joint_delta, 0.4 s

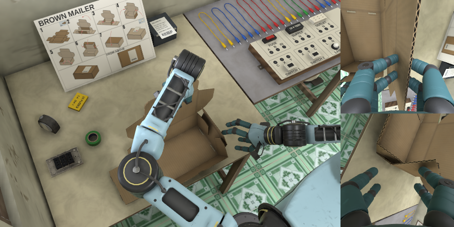R joints 7 44 -53 137 4 -63 38, 383 -52 102, 62 39 -68, 58 37 73, 73, tips 18 -43 131, 19 47 131, -19 42 131, -19 -42 131. L joints 85 28 -77 88 73 -93 -122, 553 94 243, 23 0 -97, 97 0 23, 0, tips 18 9 128, 19 -4 127, -19 -5 127, -19 8 128. Torso joints 757. Base. Camera 94 435 1098, 42 -30 -86, -53 -85 3

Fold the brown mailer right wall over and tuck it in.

R464363450479319343593508t500496500i500505500m500505500r500495500 L496499496497497504500500t500485492i500523485m500525483r500474483
